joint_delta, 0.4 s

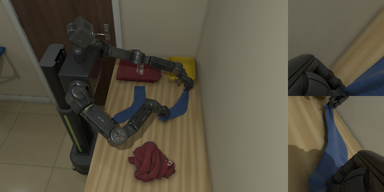R joints 57 35 -73 100 40 -61 40, 549 -63 41, 1 0 -100, 89 45 1, 0, tips 12 34 105, 18 43 106, 5 44 106, -10 38 103, -23 40 92. L joints 63 16 -52 41 46 -51 8, 731 184 42, 1 0 -100, -98 18 -1, 0, tips 13 -33 105, 19 -42 105, 4 -40 105, -10 -38 103, -23 -40 92. Torso joints 704. Base. Camera 486 -953 1265, -5 65 -76, 100 8 1

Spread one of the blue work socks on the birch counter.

R561531535539601448446500t507542471i497475486m499487493r500501500l500501500 L510579485695477387625500t507459472i495525485m501512493l500500500 T502 B500500500
